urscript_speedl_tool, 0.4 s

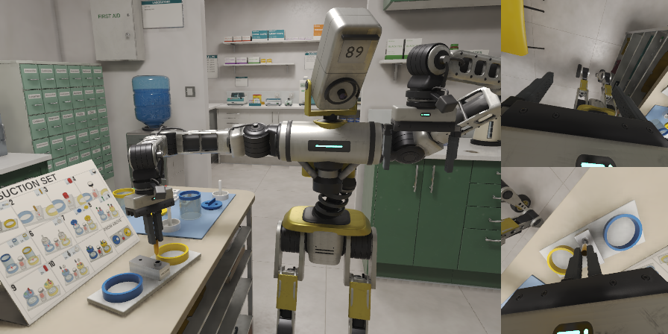R -246 398 833, 8 99 -7, -67 0 -74, 11. L 344 188 723, 0 100 0, -98 0 22, 110. Base. Camera 520, 0 25 97, 100 1 0

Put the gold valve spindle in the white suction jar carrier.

speedl(in_tool([-0.005, 0.000, 0.034, 0.01, 0.01, 0.00]), a=5) # right
rq_move(255) # right
speedl(in_tool([0.000, 0.000, 0.000, 0.00, 0.00, 0.00]), a=5) # left
rq_move(0) # left
set_base([0.000, 0.000, 0.000])
